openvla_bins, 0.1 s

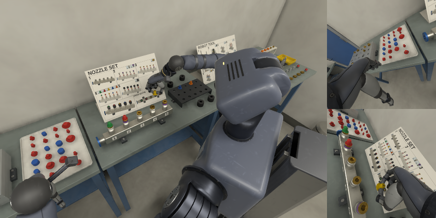R -47 -86 957, -1 71 70, -97 -18 17, 4, tips 18 33 106, 19 59 108, 7 45 64, -10 42 58, -22 41 52. L -366 276 561, -1 71 70, 83 40 -40, 96, tips 15 12 123, 21 -106 124, 4 -106 125, -13 -107 122, -28 -104 102. Base. Camera 761, 1 -71 -70

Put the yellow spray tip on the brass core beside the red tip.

117 138 116 128 128 128 0 128 128 128 128 128 128 128 128 128 128 128 128 128 128 128 128 128 128 128 128 128 255 128 128 128 128 128 128 128 128 128 128 128 128 128 128 128 128 128 128
